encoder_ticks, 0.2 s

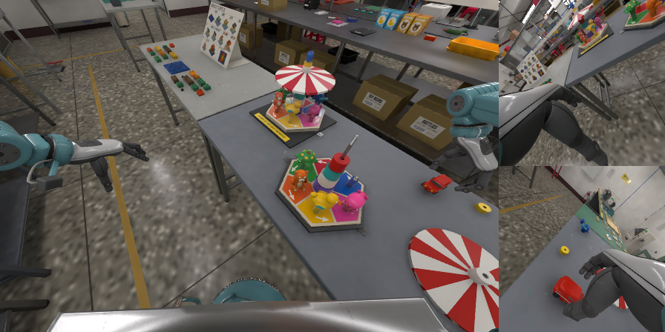R joints 107 58 -122 51 91 -104 149, 432 -613 70, 0 0 -100, -93 -36 0, 64, tips 15 7 124, 21 87 125, 4 87 125. L joints 33 83 -26 124 78 -53 8, 452 331 108, 0 0 -100, -87 50 0, 96, tips 15 12 123, 21 -106 124, 4 -106 125. Torso joints 241. Base. Camera 170 -2 487, 61 -2 -79, -3 -100 0
3262,2708,662,2630,3079,870,3740,64,15,7,124,21,87,125,4,87,125,2424,2997,1748,3455,2936,1442,2141,96,15,12,123,21,-106,124,4,-106,125,241,0,0,2048

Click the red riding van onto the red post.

3221,2703,670,2624,3083,902,3744,43,15,20,124,21,75,125,4,75,125,2425,2996,1748,3455,2936,1442,2141,96,15,12,123,21,-106,124,4,-106,125,241,0,0,2048
